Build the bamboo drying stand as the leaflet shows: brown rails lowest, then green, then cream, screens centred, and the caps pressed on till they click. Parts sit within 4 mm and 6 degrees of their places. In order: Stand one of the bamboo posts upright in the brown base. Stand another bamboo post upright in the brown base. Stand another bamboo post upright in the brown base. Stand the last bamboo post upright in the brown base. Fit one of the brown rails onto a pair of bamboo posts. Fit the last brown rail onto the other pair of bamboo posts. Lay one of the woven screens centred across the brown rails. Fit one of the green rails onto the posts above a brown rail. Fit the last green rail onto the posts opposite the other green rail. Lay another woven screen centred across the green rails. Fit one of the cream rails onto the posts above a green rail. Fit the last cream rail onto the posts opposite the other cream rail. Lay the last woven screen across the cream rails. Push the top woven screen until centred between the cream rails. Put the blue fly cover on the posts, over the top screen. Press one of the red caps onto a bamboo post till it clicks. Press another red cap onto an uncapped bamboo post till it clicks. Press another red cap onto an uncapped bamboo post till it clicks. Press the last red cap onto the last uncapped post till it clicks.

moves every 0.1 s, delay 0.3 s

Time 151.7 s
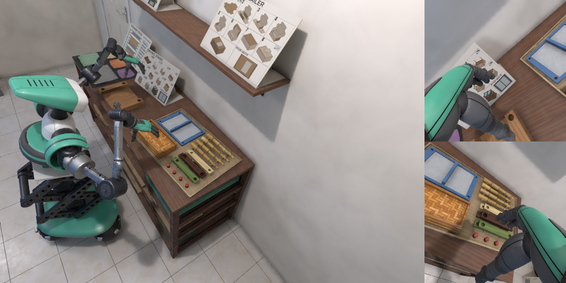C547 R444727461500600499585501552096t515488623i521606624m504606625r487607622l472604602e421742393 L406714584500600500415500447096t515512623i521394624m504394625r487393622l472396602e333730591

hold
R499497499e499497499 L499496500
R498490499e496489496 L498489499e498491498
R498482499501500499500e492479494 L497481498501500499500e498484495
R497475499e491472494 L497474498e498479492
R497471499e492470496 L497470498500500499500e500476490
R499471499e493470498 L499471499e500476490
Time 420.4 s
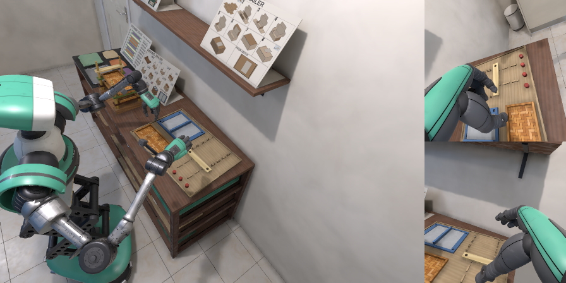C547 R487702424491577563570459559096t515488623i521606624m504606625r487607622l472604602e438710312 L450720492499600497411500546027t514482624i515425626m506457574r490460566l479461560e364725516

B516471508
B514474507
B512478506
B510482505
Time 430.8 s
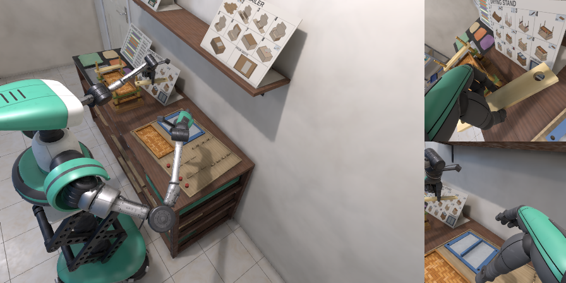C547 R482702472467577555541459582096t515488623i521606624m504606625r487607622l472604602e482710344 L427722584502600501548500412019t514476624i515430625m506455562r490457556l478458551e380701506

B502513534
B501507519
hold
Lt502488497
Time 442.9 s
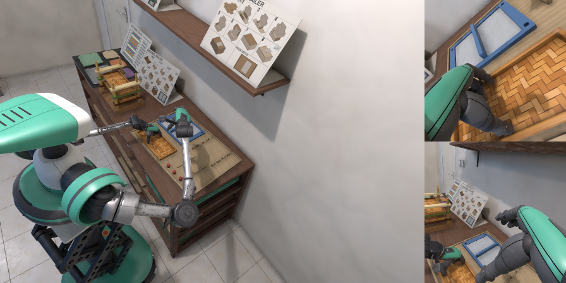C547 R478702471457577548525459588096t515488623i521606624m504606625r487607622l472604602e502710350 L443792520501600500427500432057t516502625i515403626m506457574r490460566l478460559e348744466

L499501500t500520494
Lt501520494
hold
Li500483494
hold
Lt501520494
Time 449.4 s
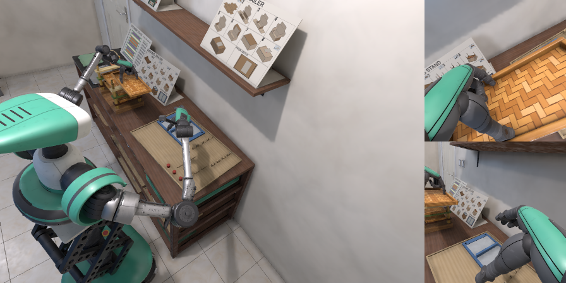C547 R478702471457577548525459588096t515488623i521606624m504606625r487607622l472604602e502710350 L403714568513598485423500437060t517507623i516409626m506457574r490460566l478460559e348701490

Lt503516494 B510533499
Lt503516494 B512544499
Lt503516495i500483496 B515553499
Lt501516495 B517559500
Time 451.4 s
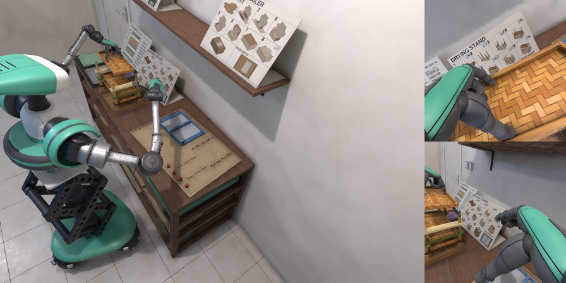C547 R439702526458577548526459588096t515488623i521606624m504606625r487607622l472604602e462710405 L365714624512598485422500437059t518506624i516407626m506457574r490460566l478460559e310701547

Lt501516495
L500499499
hold
hold
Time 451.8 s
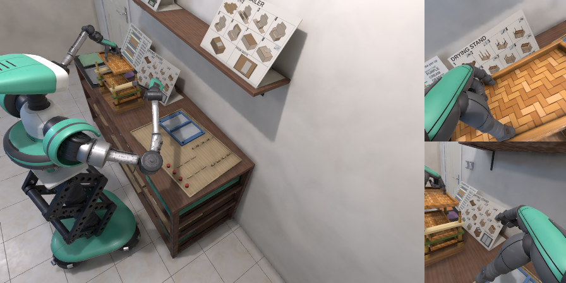C547 R439702527458577548526459588096t515488623i521606624m504606625r487607622l472604602e462710406 L364715625512598485422500437059t518506623i516407626m506457574r490460566l478460559e309701547

hold
hold
hold
Lt500516494
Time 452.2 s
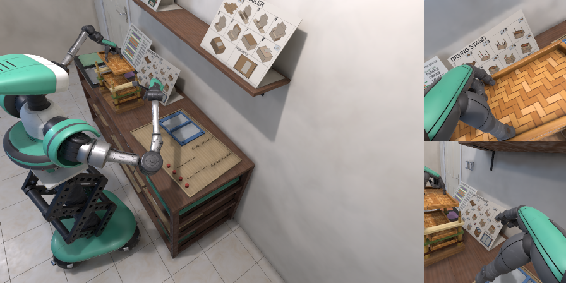C547 R439702527458577548526459588096t515488623i521606624m504606625r487607622l472604602e462710405 L364715624512598485422500437059t518506624i516407626m506457574r490460566l478460559e310701547

Lt501516494
Lt500516495
Lt501517495
hold
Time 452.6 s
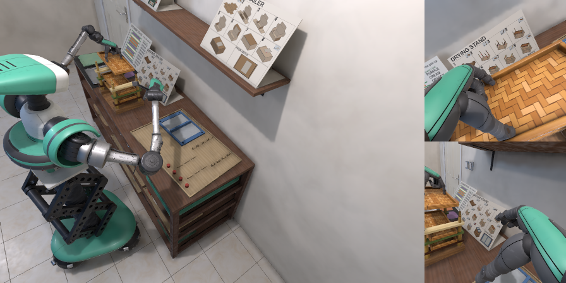C547 R439702527458577548526459588096t515488623i521606624m504606625r487607622l472604602e462710406 L364715624512598485422500437059t518506624i516407626m506457574r490460566l478460559e310701547

hold
L500503499502500502500t500516494
L501509498505499504500t499516494
L502516496509499507500
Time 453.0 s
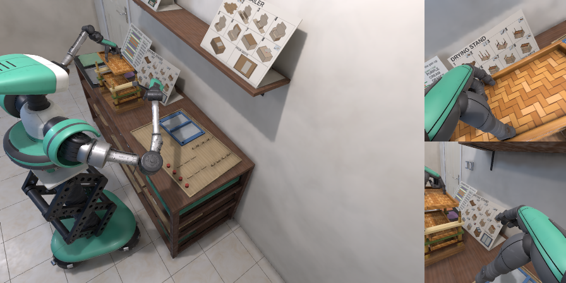C547 R439702527458577548526459588096t515488623i521606624m504606625r487607622l472604602e462710406 L364715624512598485422500437059t518506624i516407626m506457574r490460566l478460559e310701547

L502522495511499509500t501517494
L502530496509499508500
L501536497505500505500
L500531499
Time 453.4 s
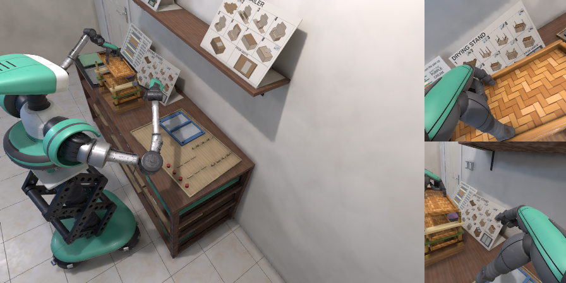C547 R439702527458577548526459588096t515488623i521606624m504606625r487607622l472604602e462710406 L364718624507599492423500436059t518506624i516407626m506457574r490460566l478460559e307706546

L500522500
L500510500
hold
hold
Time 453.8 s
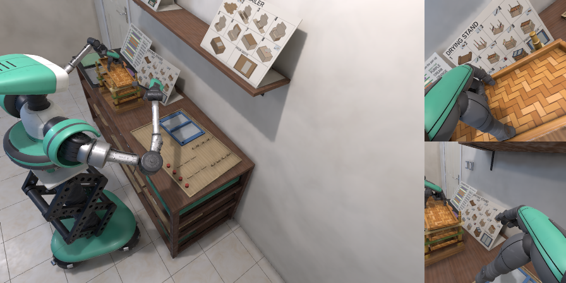C547 R439702527458577548526459588096t515488623i521606624m504606625r487607622l472604602e462710405 L364732624499600501423499436059t519506624i516407626m506457574r490460566l478460559e304714543

hold
hold
hold
hold
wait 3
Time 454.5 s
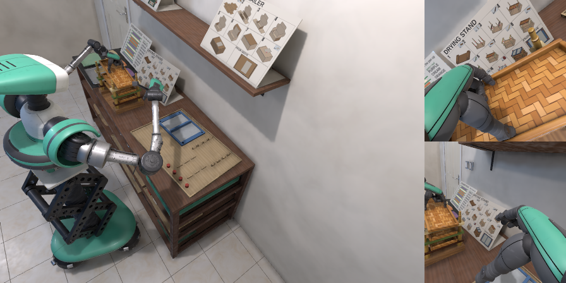C547 R439702527458577548526459588096t515488623i521606624m504606625r487607622l472604602e462710406 L365734624499600501423499436059t519506624i516407626m506457574r490460566l478460559e303715543

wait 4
L499504500
L499509501
L498512502
L499511503
L499512503500500499500
L499512502
L498511501
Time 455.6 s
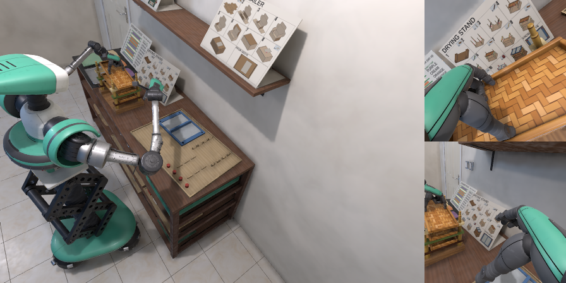C547 R439702527458577548526459588096t515488623i521606624m504606625r487607622l472604602e462710405 L364737624499600501423499436059t519506624i516407626m506457574r490460566l478460559e303716542

L499508501
L499504500
L499503499t497502499i499495500
L499502499499500501500t496496500i499501499
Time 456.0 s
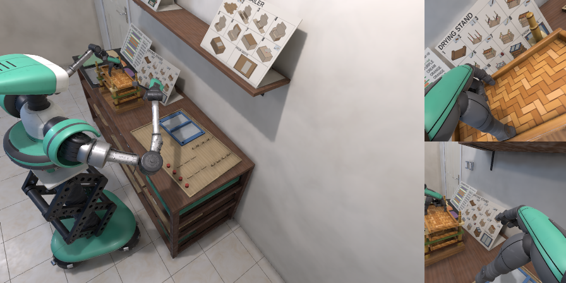C547 R439702527458577548526459588096t515488623i521606624m504606625r487607622l472604602e462710406 L364742625500600500423500436059t519506624i516407626m506457574r490460566l478460559e303718542

L499502499t496494501i499501499
L499501499t498493501i500500499
L498501499i501503500
Lt500490501i501508501r500500499
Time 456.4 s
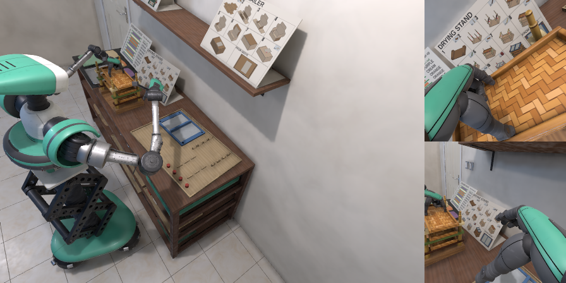C547 R439702527458577548526459588096t515488623i521606624m504606625r487607622l472604602e462710405 L363743625500600501423500436058t517504624i515406627m506457574r490460566l478460559e302719541

Lt500482501i501517501m500500497r500500497l501500498
Lt501474499i501524499
Lm500500497r500500497l501500497
Lt501490499i501508499m500500497r500500497
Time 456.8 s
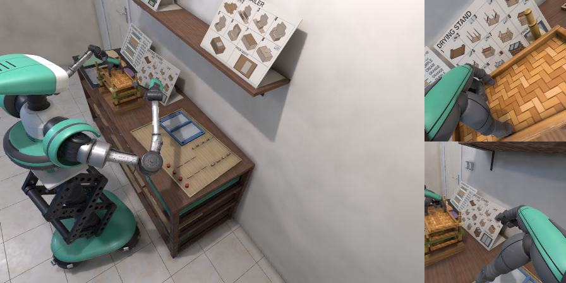C547 R439702527458577548526459588096t515488623i521606624m504606625r487607622l472604602e462710406 L363743624499600500423500436051t515499625i515408626m506457574r490460566l478460559e302719541

L500502501t500502500i500495501m500500497l500500498
Lt499510500i499489500m500500504r500500502l500500502
Lt499517500i499482500r500500504l500500502
Lt499522499i498476499
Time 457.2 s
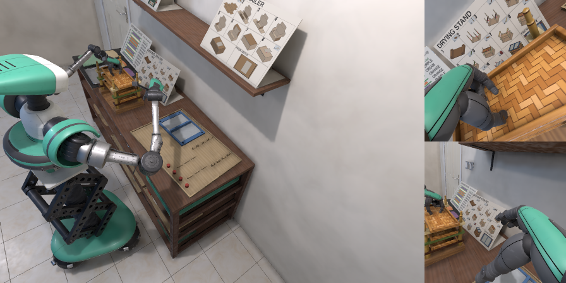C547 R439702527458577548526459588096t515488623i521606624m504606625r487607622l472604602e462710405 L363743624499600500423499436019t516478624i516431625m506457570r490460563l479460557e302718541

Lt499520498i499479498m500499502l500500502
Lt500515498i500486498
Li500499500
Lt500503500i500502501
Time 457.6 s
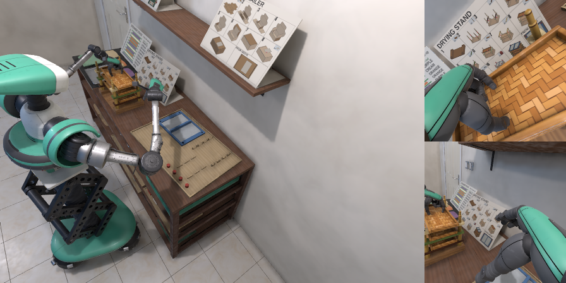C547 R439702527458577548526459588096t515488623i521606624m504606625r487607622l472604602e462710405 L363743625499600500423500436042t515492624i515413625m506457574r490460565l479460558e302719541

L500496500t501502500i500503501
L500489500t501500500i500503500
L500478500t500498500i500503500
L499468499t499495501i500502500
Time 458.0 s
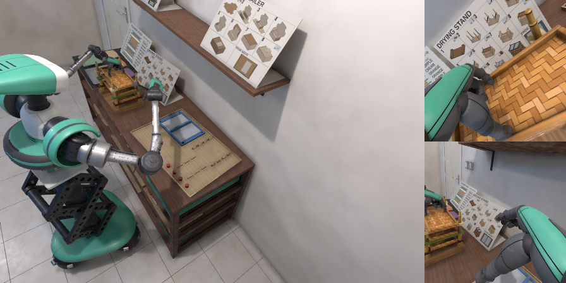C547 R439702527458577548526459588096t515488623i521606624m504606625r487607622l472604602e462710406 L363744625500600500423500436057t515503623i515405625m506456574r490460566l479460559e302719541

L499461499t499494501
L500459500
L500465500t500497500
L500475500
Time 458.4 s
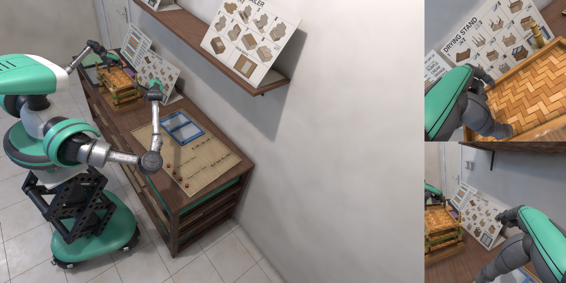C547 R439702527458577548526459588096t515488623i521606624m504606625r487607622l472604602e462710406 L363734625499600500423500436053t515501624i515409625m506456574r490460566l479460559e303716543

L500486500
hold
hold
hold
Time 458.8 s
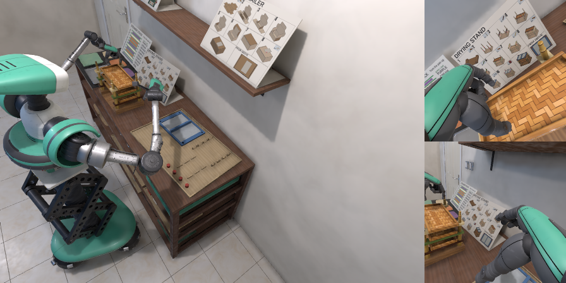C547 R439702527458577548526459588096t515488623i521606624m504606625r487607622l472604602e462710406 L363721625500600500423500436049t515497624i515409625m506456574r490460566l479460559e305709545

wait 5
Lt500502500i501498500m500500505r500501502
Lt500507501i503492501m499495523r500503513l501503507
Lt500511500i505488500m498472544r498486542l501499528
Lt500512499i505489499m497449545r496455554l497474547
Lt500509498i504493498m496445527r497440541l492438537
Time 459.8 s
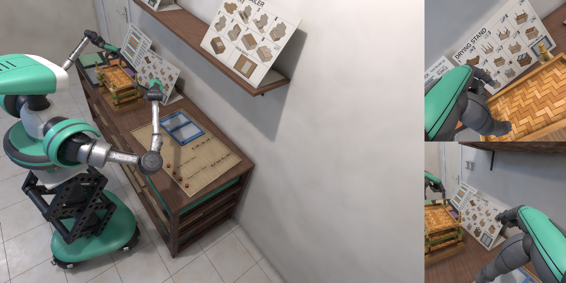C547 R439702527458577548526459588096t515488623i521606624m504606625r487607622l472604602e462710406 L363720625499600500423500436049t515497624i515409625m506456575r490460566l479460559e306708545

Lm501468507r499447515l491441517
Lm501482499r501471500l495459495
Lr501487498l500488495
Ll501494496 B500499498
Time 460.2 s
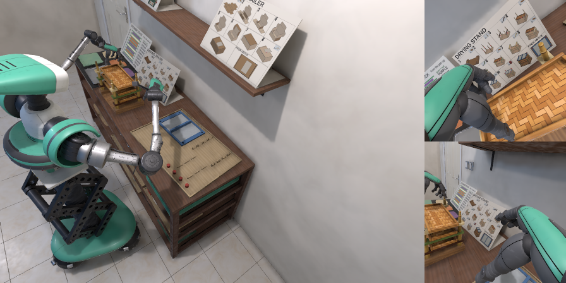C547 R439702527458577548526459588096t515488623i521606624m504606625r487607622l472604602e462710406 L363721625499600500423500436091t515510624i520397625m503411626r487424622l475438608e306708545

Lr500498499 B500493490
B499484474
B497473457
B496464443
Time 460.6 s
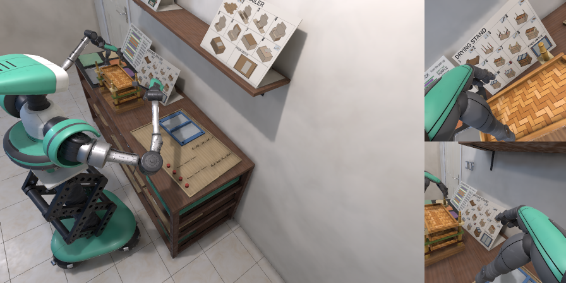C547 R439702527458577548526459588096t515488623i521606624m504606625r487607622l472604602e462710405 L363720625499600500423500436096t515512623i521396625m504394625r488395622l471399604e306708545

B496458434
B495456429
B495457430
L497500501 B495461437
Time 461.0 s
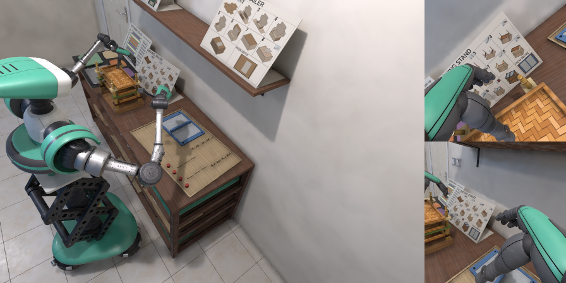C547 R455702510463577552535460584096t515488623i521606624m504606625r487607622l472604602e465710385 L390721615500600500416500445096t515513623i521396625m504394625r488394621l473399604e325708542

B497468449
B498477464
B500488481
B501492487
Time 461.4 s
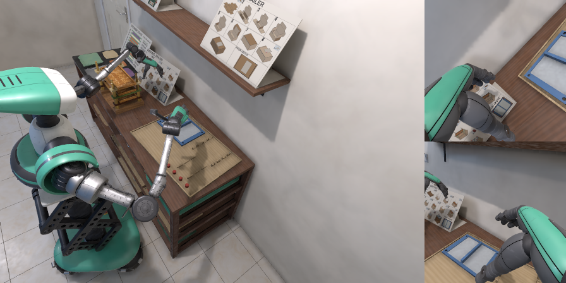C547 R481702472474577559551459576096t515488623i521606624m504606625r487607622l472604602e465710350 L437720588499600500407499462096t515513623i521396625m504394625r488393621l473399604e358708530

B504487479
B507476463
B509466448
B510458436
